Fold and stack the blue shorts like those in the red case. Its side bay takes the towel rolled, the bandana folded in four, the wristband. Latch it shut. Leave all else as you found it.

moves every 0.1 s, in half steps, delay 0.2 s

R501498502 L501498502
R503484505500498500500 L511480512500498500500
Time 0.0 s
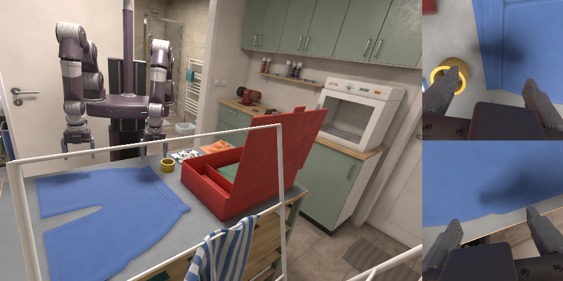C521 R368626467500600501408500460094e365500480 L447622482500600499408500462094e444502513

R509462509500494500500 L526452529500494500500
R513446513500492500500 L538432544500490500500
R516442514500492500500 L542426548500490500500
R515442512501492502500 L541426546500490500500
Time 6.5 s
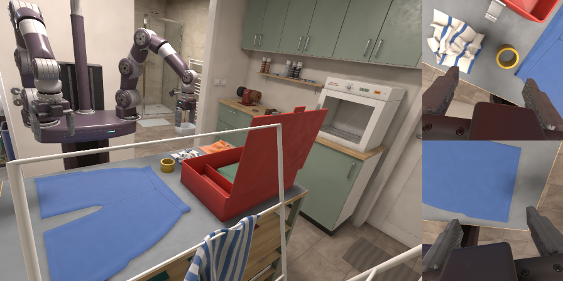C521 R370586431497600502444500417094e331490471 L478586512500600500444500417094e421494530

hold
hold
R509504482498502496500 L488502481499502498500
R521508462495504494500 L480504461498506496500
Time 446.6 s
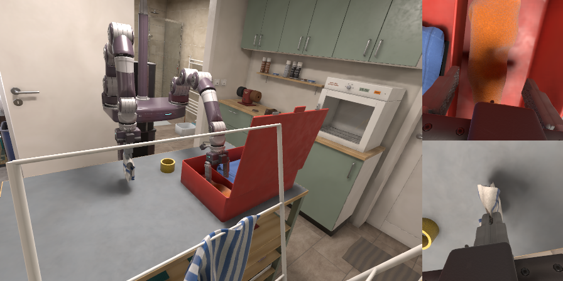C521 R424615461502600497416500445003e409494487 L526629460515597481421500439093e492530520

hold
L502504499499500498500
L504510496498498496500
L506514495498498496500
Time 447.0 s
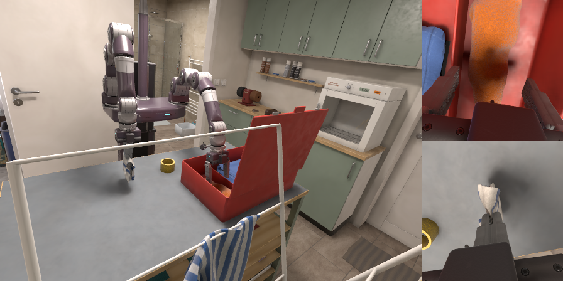C521 R424615461502600497416500445003e409494487 L526629460515597481421500439093e492530520

L507514492497500495500
L509516491497500495500
L509516491496500496500
L511518490496500496500
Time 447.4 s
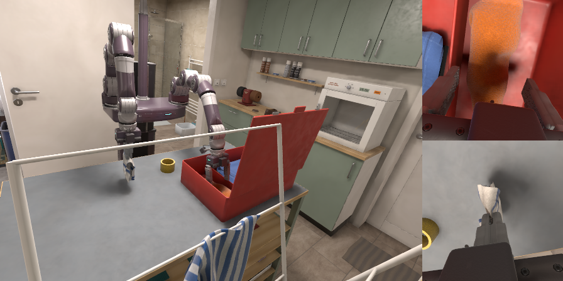C521 R424615461502600497416500445003e409494487 L527632458518596480422502438093e492534519

L511520490496500496500
L512520487495500494500
L512520487495500494500
L512524487496500496500
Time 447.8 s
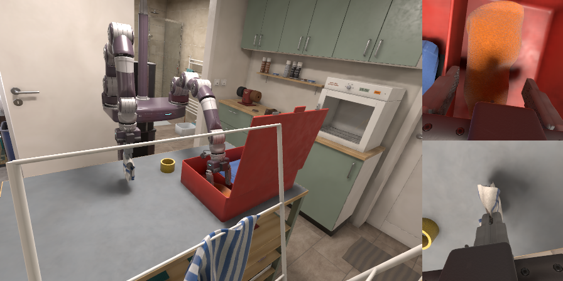C521 R424615461502600497416500445003e409494487 L530637455521595477422503438093e493539518

L512524487495500494500
L512524487495500494500
L512524485493500495500
L513520487493500495500
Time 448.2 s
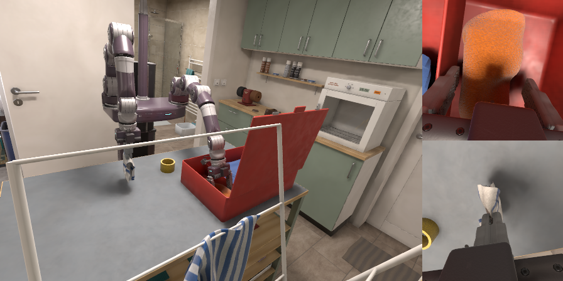C521 R424615461502600497416500445003e409494487 L532642452525593474422504438093e493546517

L513514487493500495500
L515508486493500495500
L514504484493500495500
L514500484493500495500
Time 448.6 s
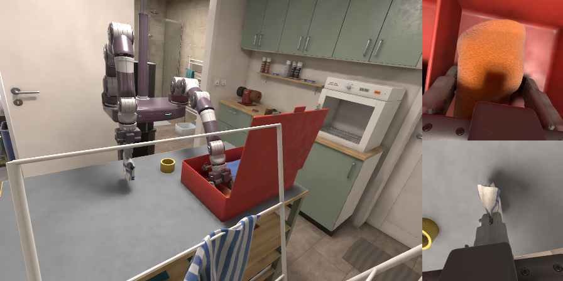C521 R424615461502600497416500445003e409494487 L535647448528591470422504438093e493553517

L512498485493500495500
L513498487493500495500
L512498487494500496500
L511498490496500496500
